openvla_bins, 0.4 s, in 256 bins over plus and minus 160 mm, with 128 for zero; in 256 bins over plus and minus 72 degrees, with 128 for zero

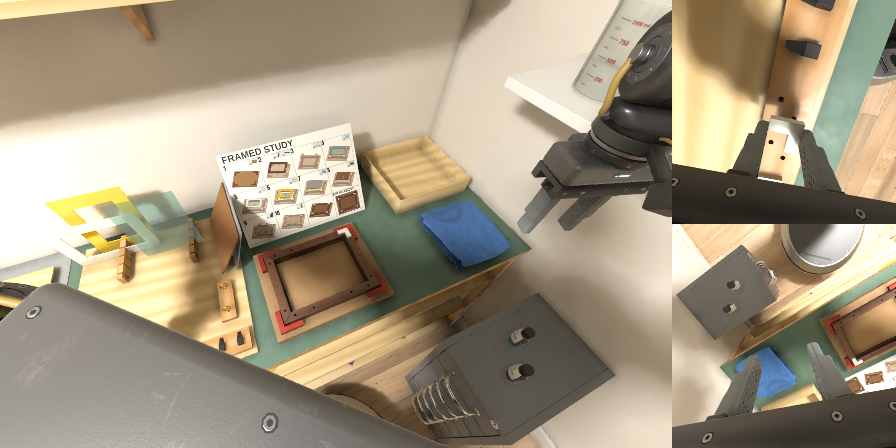R 296 -3 390, 0 62 79, -100 7 -5, 50. L -451 328 636, 0 61 79, 36 74 -57, 34. Base. Head 20 52. Camera 767, 0 -62 -79

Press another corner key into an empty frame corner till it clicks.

128 128 128 128 128 128 117 202 102 145 128 128 128 0 128 128 128 128 128
